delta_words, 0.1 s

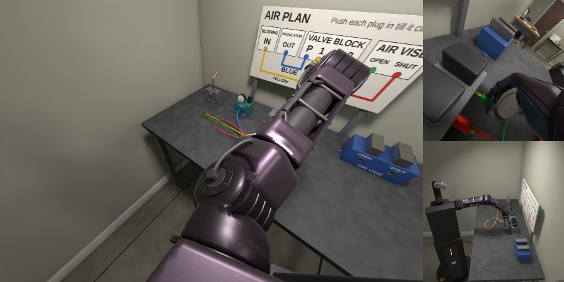R 409 483 450, -1 99 15, 77 11 -63, 9, tips 13 27 104, 20 50 105, 5 47 105, -9 36 47, -19 35 43. Base. Head -71 48. Camera 533, 0 74 67, 100 0 0

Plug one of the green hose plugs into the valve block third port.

R right 1 away 2 tipaway 0 close 9t501517494i498492497m500493496r500500500l500500500 B500500500
